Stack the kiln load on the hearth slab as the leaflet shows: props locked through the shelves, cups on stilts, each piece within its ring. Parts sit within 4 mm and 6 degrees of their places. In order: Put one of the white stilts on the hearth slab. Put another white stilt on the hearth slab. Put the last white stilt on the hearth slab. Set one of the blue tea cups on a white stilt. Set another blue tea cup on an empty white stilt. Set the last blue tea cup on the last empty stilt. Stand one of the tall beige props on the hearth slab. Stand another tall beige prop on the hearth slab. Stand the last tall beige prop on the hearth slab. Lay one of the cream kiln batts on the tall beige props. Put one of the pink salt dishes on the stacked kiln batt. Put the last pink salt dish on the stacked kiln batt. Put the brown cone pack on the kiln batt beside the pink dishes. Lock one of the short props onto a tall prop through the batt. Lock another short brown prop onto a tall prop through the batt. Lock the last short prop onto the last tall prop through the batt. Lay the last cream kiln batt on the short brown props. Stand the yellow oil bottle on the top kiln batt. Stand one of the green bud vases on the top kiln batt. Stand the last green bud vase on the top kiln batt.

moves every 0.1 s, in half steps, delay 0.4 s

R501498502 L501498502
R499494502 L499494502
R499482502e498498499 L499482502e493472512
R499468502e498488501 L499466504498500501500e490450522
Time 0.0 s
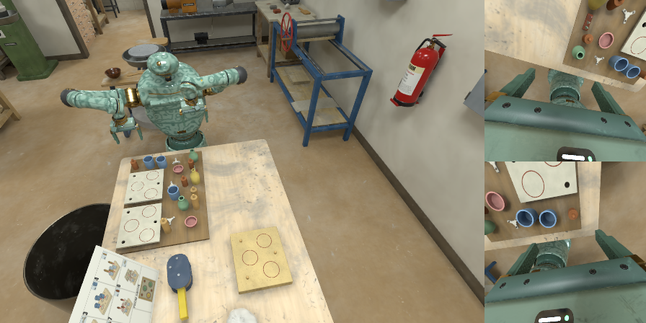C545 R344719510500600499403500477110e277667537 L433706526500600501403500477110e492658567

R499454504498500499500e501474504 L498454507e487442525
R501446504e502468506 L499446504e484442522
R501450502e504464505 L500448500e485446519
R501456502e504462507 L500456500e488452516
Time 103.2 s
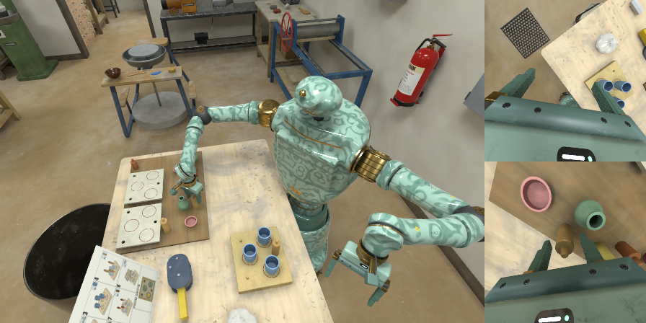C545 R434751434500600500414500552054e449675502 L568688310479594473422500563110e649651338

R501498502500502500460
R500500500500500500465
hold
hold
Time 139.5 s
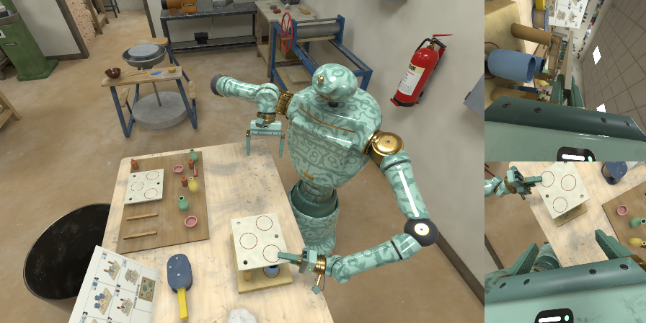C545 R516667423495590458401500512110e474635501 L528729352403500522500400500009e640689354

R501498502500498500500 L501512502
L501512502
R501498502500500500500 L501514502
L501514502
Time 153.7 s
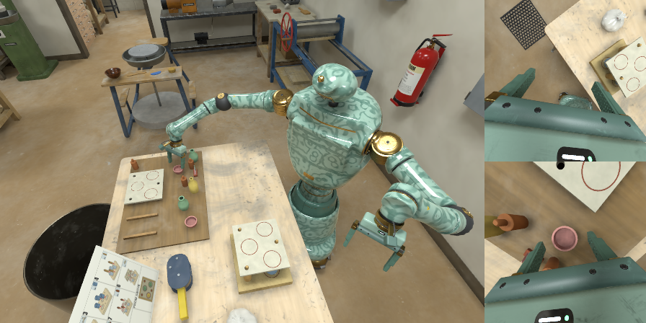C545 R401754498486597478415500552082e472679536 L588689333478594473422500563110e660676356

R500498500
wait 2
R503518497
R505536496
R503540497
R502534499
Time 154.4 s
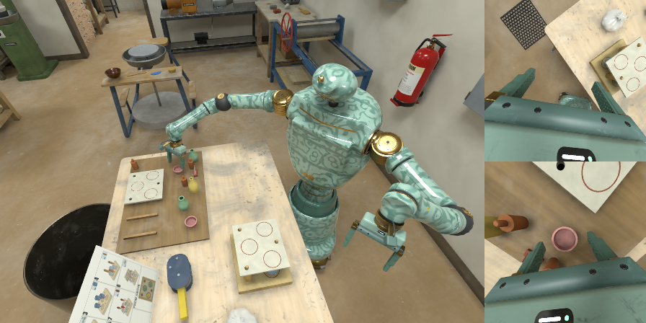C545 R401754497487597478415500552082e472679536 L588689333478594473422500563110e660676356

R502526501
R502520499
R502512499
hold
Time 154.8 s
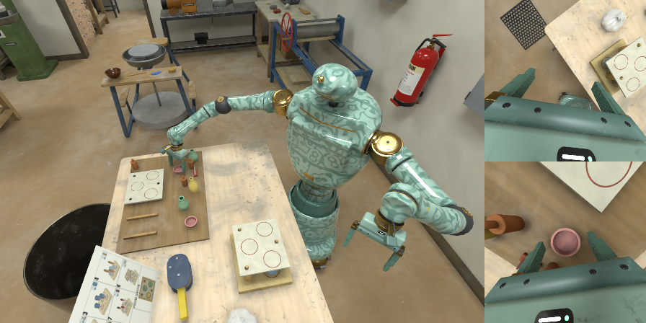C545 R401761497487597478415500552082e472682534 L588689333478594473422500563110e660676356

hold
R500498500500500500469
hold
R500500500
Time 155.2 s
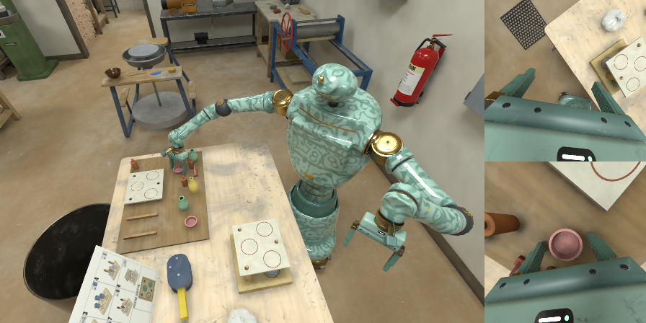C545 R401765497487597478415500552082e472684532 L588689333478594473422500563110e660676356

hold
hold
hold
R505470496
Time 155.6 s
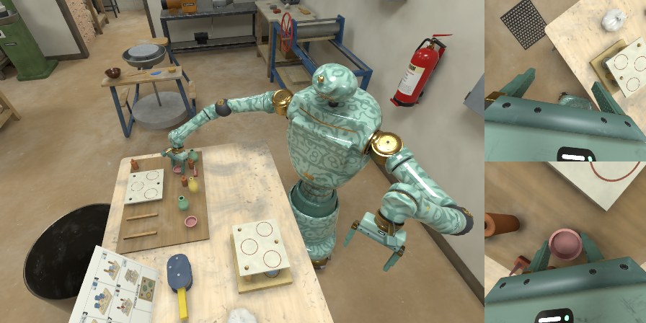C545 R401765497487597478415500552057e472684532 L588689333478594473422500563110e660676356

R509438489
R517414480e503450537
R526406467
R536408454
R545420441
R553442428
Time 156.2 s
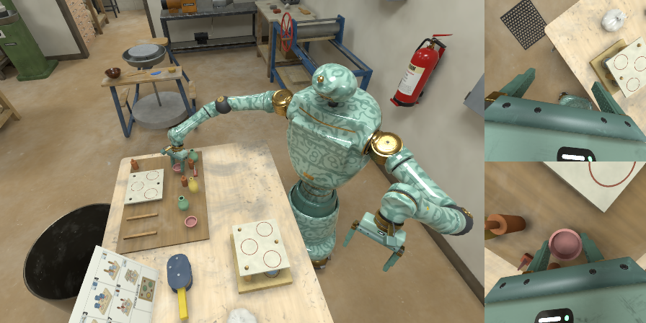C545 R402756495486597478415500552057e472678537 L588689333479594473422500563110e660676356

R559464420
R564478414
R565488411
R565490411501500498500e485494458
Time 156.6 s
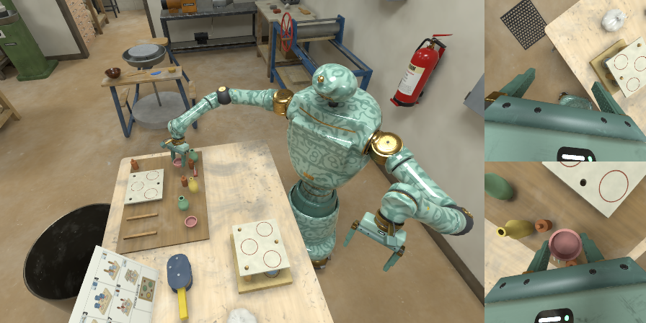C545 R411738484486596478415499552057e473671541 L588689333479594473422500563110e660676356

R566490413e487492456
R566490413e488496453
R568492413e488498445
R566492413e488496439
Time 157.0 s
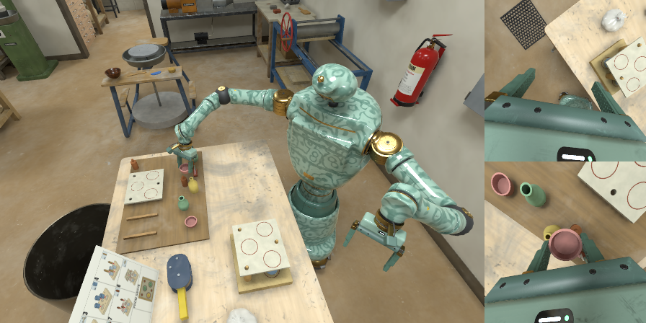C545 R424734465486597478415500552057e471670535 L588689333479594473422500563110e660676356

R563490412
R564490414500498500500
R566490413
R566490413
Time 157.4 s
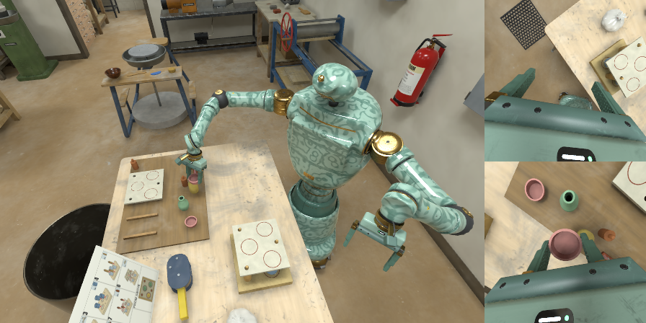C545 R439732445487597478415500553057e468669523 L588689333479594473422500563110e660676356

R566490413
R566490413
R564490414
R563490412
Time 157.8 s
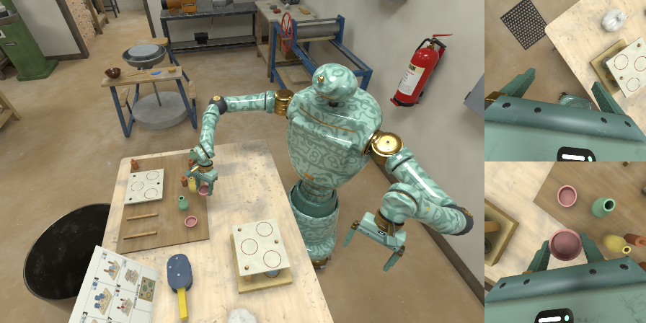C545 R453730426487597478415500552057e467669507 L588689333479594473422500563110e660676356

R565490411e530488412
R566490413
R564490414
R564492414
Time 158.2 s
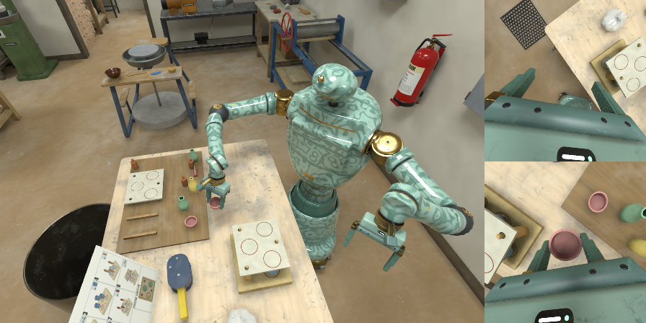C545 R465729409487597479415500552057e469668492 L588689333479594473422500563110e660676356

R564494414
R566498413
R563502416
R551502433
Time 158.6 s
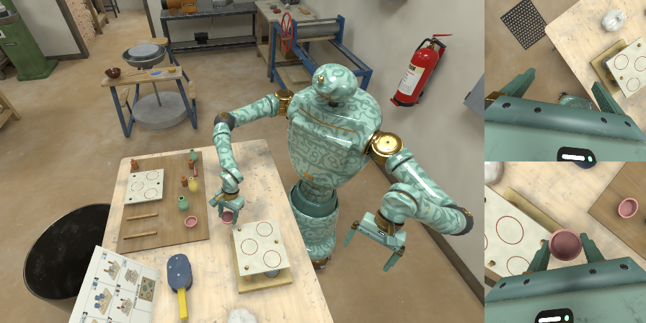C545 R481727387487597479415500552057e481666468 L588689333479594473422500563110e660676356

R534500452
R516500476
hold
R498500501
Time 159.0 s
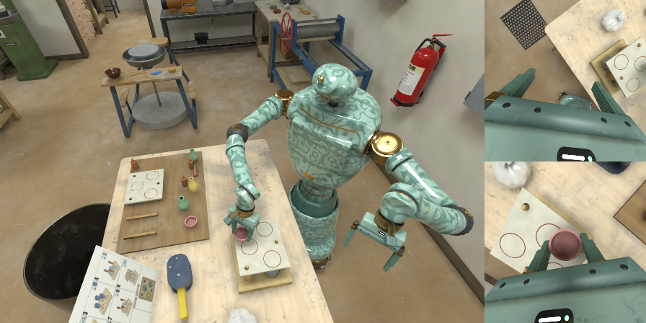C545 R495727368487597479415500552057e497668450 L588689332479594473422500563110e660676356

L501498502
hold
R501500502
R502510508
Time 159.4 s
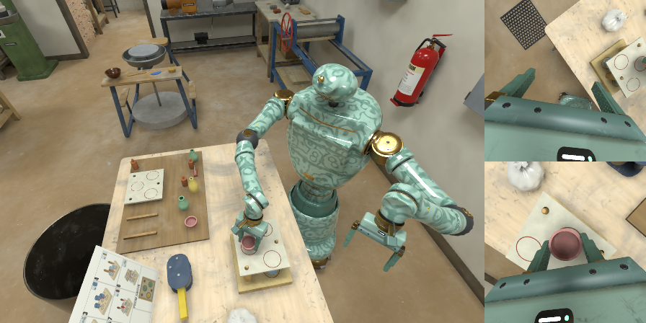C545 R498727364487597478415500552057e501669448 L588689332478594473422500563110e660676356

R506522513498500499500
R505524509
R502522506
R502518501
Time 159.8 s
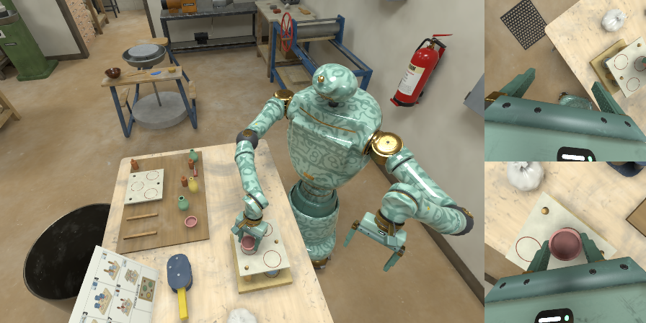C545 R498728364487597478415500552057e501669448 L588689333478594473422500563110e660676356

R500514500
R501508502
R501504502
hold
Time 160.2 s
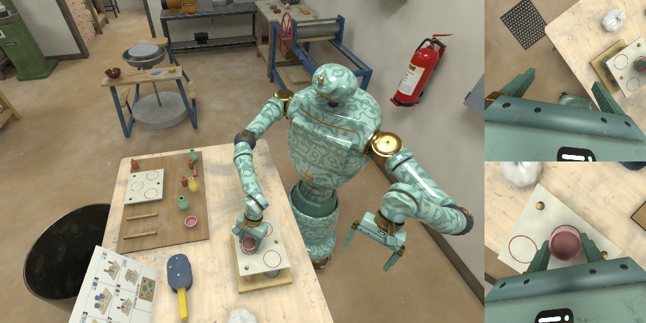C545 R499733365487596477415501552057e499672449 L588689333478594473422500563110e660676356

hold
R501504502500500500516
hold
hold
hold
